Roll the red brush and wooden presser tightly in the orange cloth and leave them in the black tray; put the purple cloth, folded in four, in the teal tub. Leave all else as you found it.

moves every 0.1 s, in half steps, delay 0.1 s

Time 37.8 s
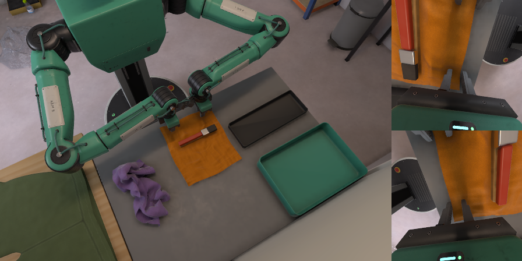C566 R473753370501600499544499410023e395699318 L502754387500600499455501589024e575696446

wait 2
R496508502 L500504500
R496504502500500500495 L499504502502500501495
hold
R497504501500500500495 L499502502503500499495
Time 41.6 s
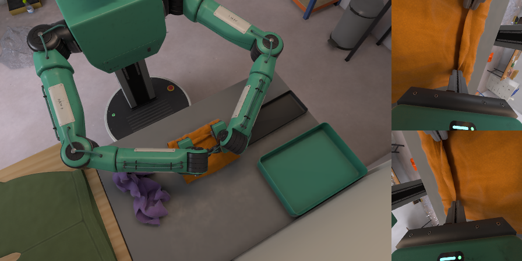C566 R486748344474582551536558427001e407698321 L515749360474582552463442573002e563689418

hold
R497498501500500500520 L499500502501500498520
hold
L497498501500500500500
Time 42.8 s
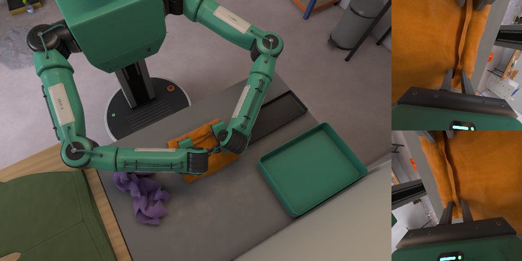C566 R487747342474582551536558427021e408696321 L516747359474582552463442573022e563688417

R523480448475500487500 L526482448475500487500
R530496434461500480500 L533494433461500480500
R535512425448500474500e494464491 L538510425449502473500e506478506
R535520425446500473500e491470492 L540520426447502472500e508484510
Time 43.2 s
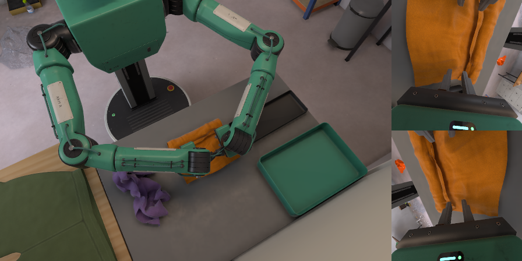C566 R492744332482592536541540418024e408691321 L521745348482592536459460582025e563685416

R531524435454500476500 L535522432452500475500
R521530452467500484500 L526528450467500484500
R512532470484500492500 L516532470484500492500
R506524487 L507524488493500496500
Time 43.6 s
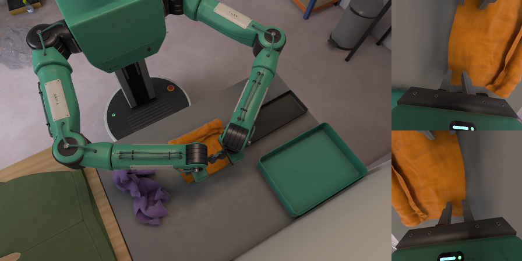C566 R499750318498600503545503411024e406687319 L529750333499600504455496589025e564684418

R500514496498500499500 L499514497
hold
L499502502
L500502500500500500497
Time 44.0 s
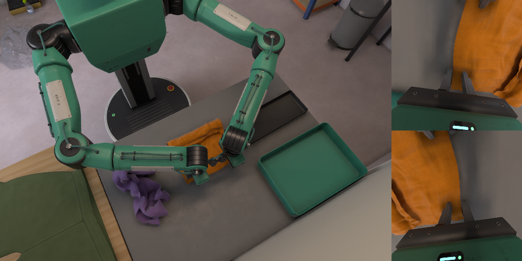C566 R500753316499600500545500411024e407689320 L530754331500600501455500589025e564685418

hold
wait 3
L499504502
R497506501500500500495 L499504502500500500495
L499506502
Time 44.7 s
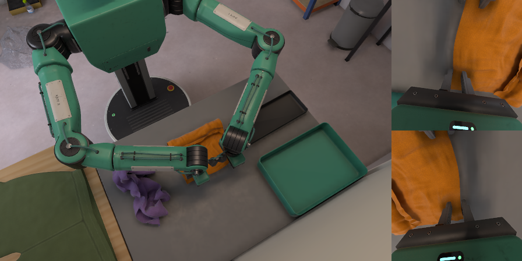C566 R500753316499600500545501411024e407689320 L530754331500600501455499589021e564686418

R497504501500500500495 L500506500500500500495
hold
R497506501497500501495 L499506502500500500497
L499504502
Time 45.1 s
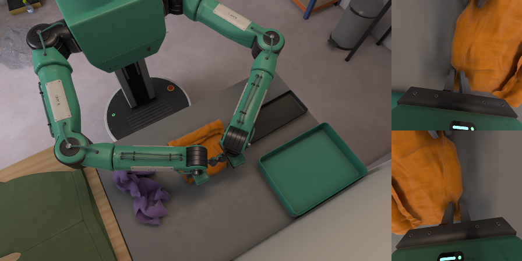C566 R500753316500600501545501411015e407689320 L530754331500600501455499590012e563686418

R497506501500500500497 L499506502500500500497
R497504501
R497504501500500500497 L499506502500500500497
hold
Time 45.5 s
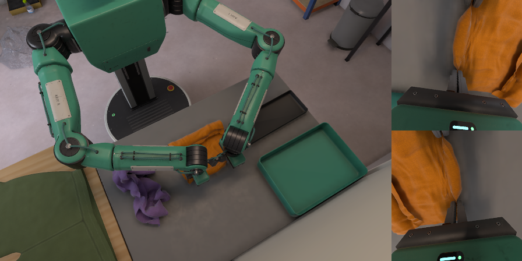C566 R500753316500600500545500411004e407689320 L530754331500600501455499590002e564686418

L499504502
L499504502501500498505
hold
R497506501500502500505
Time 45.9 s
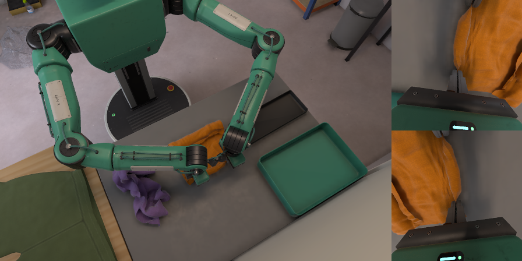C566 R500753316500600500545500411001e407689320 L530754331500600501456499590002e563686417

hold
hold
hold
hold
R498490503 L497490505498498499500
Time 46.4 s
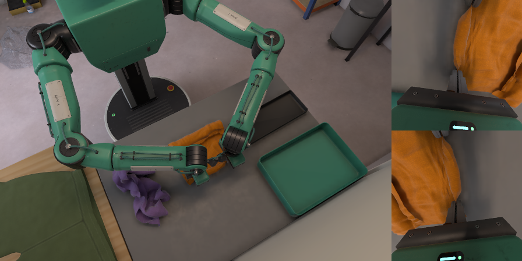C566 R500753316500600500545500410002e406689320 L530754331500600501456499590002e563686417

R496472507499500502500 L495472508
R493442515497498501500 L490442515497500501500
R490418524 L484420525496500500500
R483414534497500498500 L478414536496500500500
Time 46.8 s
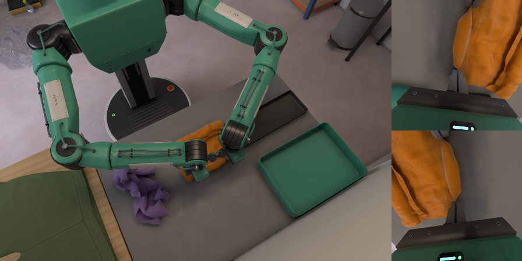C566 R499744317500600499545499411002e406686319 L529745334501600499455501589002e565683420

R478420543e484458492 L475420543497500498500e517464525
R474430552498500499500 L472430553e518464528
R469440561497500498500 L467440564498500499500e516470531
R463452571 L463454571498500499500e517482534
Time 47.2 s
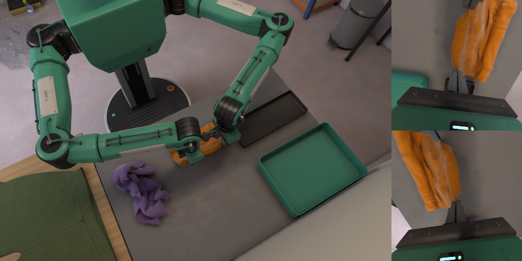C566 R494728328502600496545496411002e401676317 L523729344502600496455505589002e569675426

R461464577498500499500 L459466576498500499500e515488533
R459480581496500500500 L457480579497500498500e515490536
R458494582494500499500 L455496583495500497500
R458512582495500497500 L456514581495500497500
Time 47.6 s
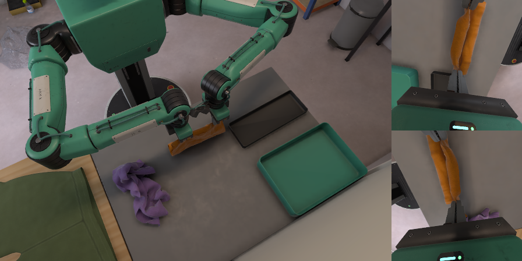C566 R486721345503600492545492411002e397672316 L515723361504600492455508589002e573671435

R460528579493500496500 L458530578492500497500
R463546571493500496500 L462546568492500497500
R468558563493500496500 L467558560493500496500
R475570548494500499500e511532505 L475570548495500497500e502520504
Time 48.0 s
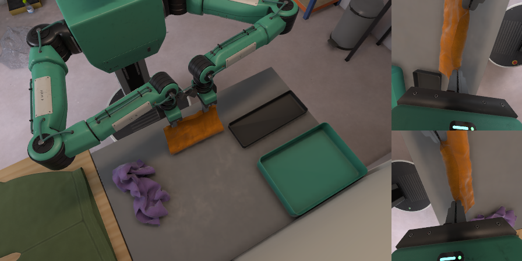C566 R477729362506599487545486412001e397675316 L506730378506599486455515588002e576674442

R480574535494500499500 L480576535495500497500e502540508
R486570522495500497500 L488570523495500497500e500552507
R492562514495500497500 L492564514495500497500e500542504
R493546507 L495546508e499526502
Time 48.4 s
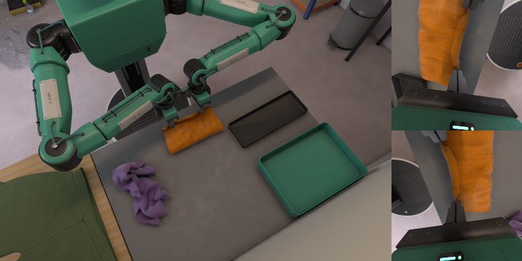C566 R474747368508598482544480412001e400685317 L503748385509598482455520587002e576685444

R495526504 L495526504
R496510502 L497510501
hold
hold
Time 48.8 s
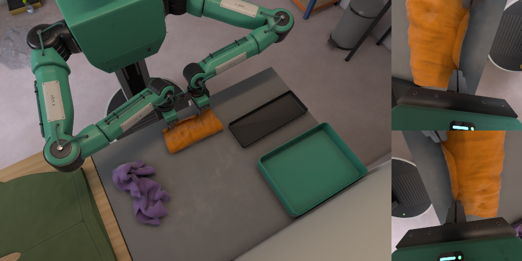C566 R473750369508598482544480413001e400687317 L502752385509598482456520587002e576687444

hold
R498498499500500500520 L499498502498500499520
hold
hold
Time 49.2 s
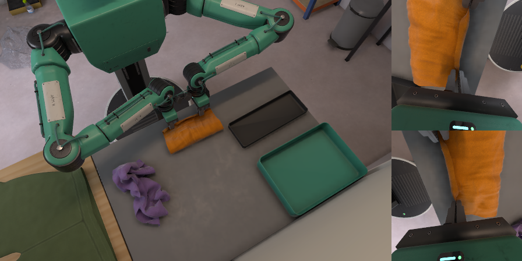C566 R473750369508598482544480413012e400687317 L503752385509598481456521587019e576687444

hold
R499500502
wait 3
R496480502 L496480502
R494462501500500500532 L494462501502500501540
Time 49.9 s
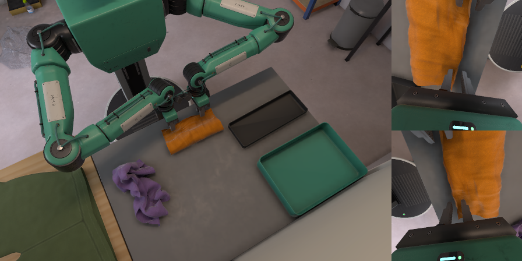C566 R473751369508598482544480412021e400687317 L503752385509598481456521587022e576687444

R480450490502500501500 L492454490503500502540
R465446473506500501500 L489454472507500504538
R443456443511500505500 L485468446511500505500
R424470417515500507500 L483488426515500507500
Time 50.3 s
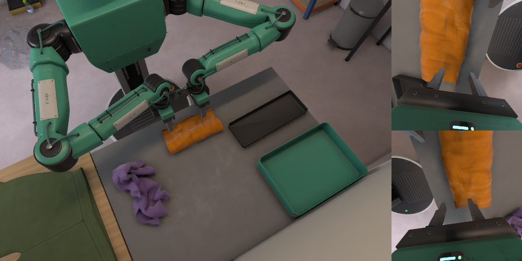C566 R468739365507599485544483412053e388681314 L501742381507599485455517588066e574681437

R415478406516500508500 L483498418516500508500
R417480410518500509500 L483498421516500508500e467498432
R435484431514500508500 L486498439512500507500e472496447
R456490454508500505500 L492498460507500504500
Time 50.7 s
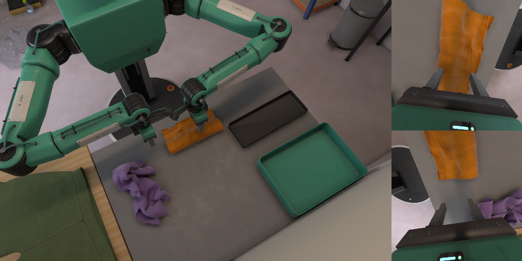C566 R450735344501600498545498411053e361678313 L497742363501600498455502589066e568681424

R479494477 L497498482
hold
hold
hold
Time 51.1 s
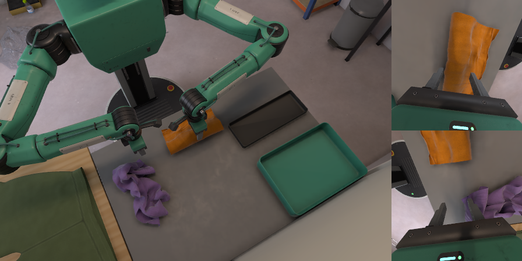C566 R446734340499600500545501411053e357678314 L497742359500600500455500589066e567681422

hold
hold
R501498503
R502500504
hold
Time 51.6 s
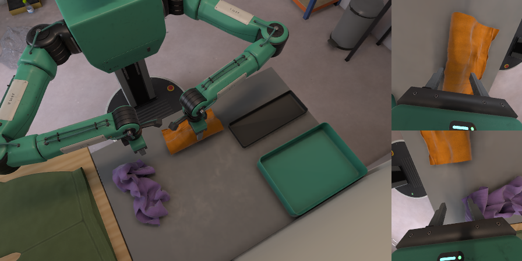C566 R446734340499600500545500411053e357678313 L497742359500600500455500589066e567681422

hold
R499498502
hold
L501506498
L503518495
L503530495
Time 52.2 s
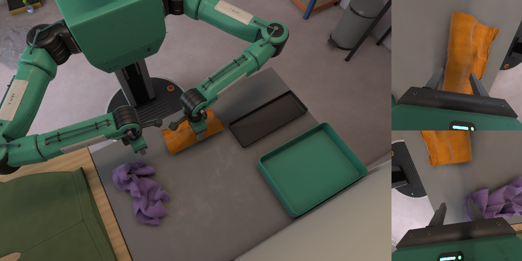C566 R446734340499600500545500411053e357678313 L497742359500600500455500589066e566681421

L503540495
L501538498
L500528500
L499514502
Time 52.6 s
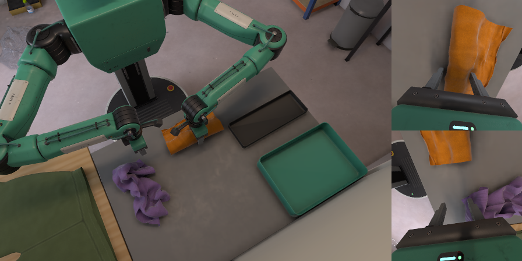C566 R447734340499600500545500411053e357678313 L497750358500600500455500589066e566686421

L499504502
hold
hold
L500498500500500500497
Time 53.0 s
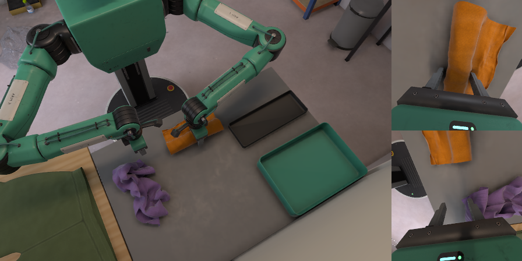C566 R446734340499600500545500411053e357678313 L497753358500600500455500589066e566687421

L500498500500500500497
L499498502500500500497
hold
L501498503500500500497
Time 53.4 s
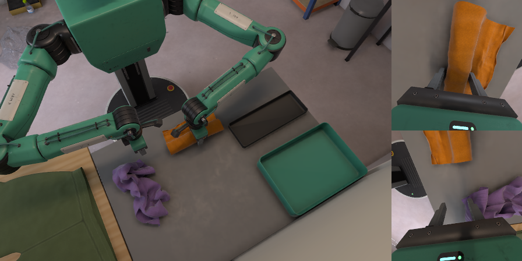C566 R446734340499600500545500411053e357678313 L497753358500600500455500589060e566687421

hold
L499498502500500500497
hold
L499498502500500500497
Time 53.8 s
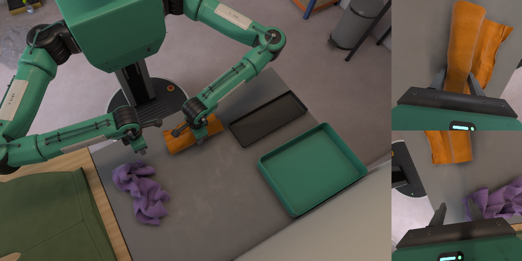C566 R447734340499600500545500411053e357678313 L497753358500600500455500589054e566687421

hold
L499498502500500500497
hold
L500498500498500499497
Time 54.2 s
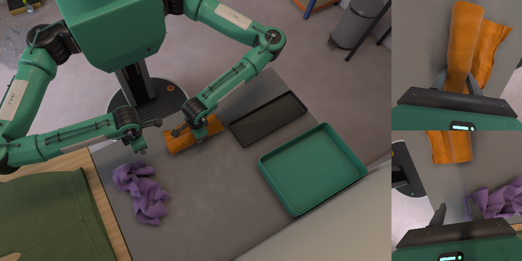C566 R447734340499600500545500411053e357678313 L497752358500600500455500589048e566687421

hold
L501498503500500500497
hold
L499500502500500500497
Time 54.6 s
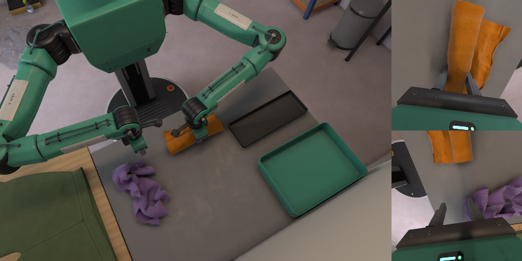C566 R446734340499600500545500411053e357678313 L497752358500600500455500589042e566687421

hold
L499498502500500500497
hold
L499498502500500500497
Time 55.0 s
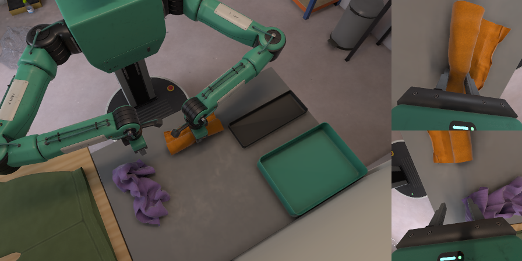C566 R447734340499600500545500411053e357678313 L497752358500600500455500589036e566687421

hold
L499498502500500500497
hold
L499498502500500500497
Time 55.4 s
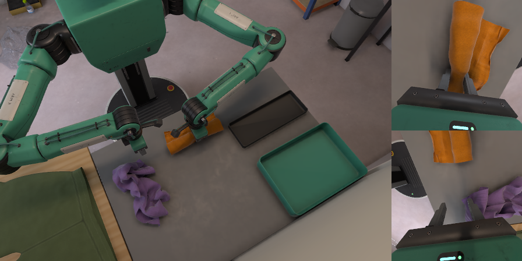C566 R447734340499600500545500411053e357678313 L497752358500600500455500589030e566687421

hold
L502498501500500500497
hold
L499498502499500502497
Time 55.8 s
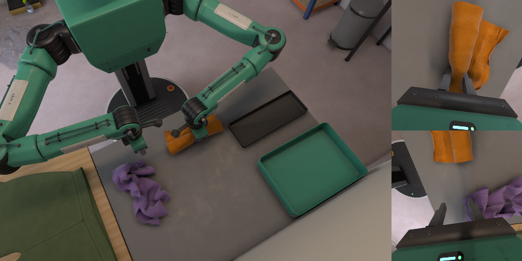C566 R446734340499600500545500411053e357678313 L498752358500600500455500589027e566687421

hold
L499498502498500499497
hold
L499500502500500500497
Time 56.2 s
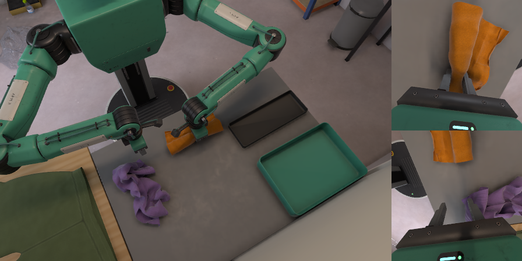C566 R446734340499600500545500411053e357678313 L497752358500600500455500589026e566687421

hold
hold
R498496499500514500500 L503486502
R498494496500530500500e502496501 L510470504
R498494496500546500500 L518450504
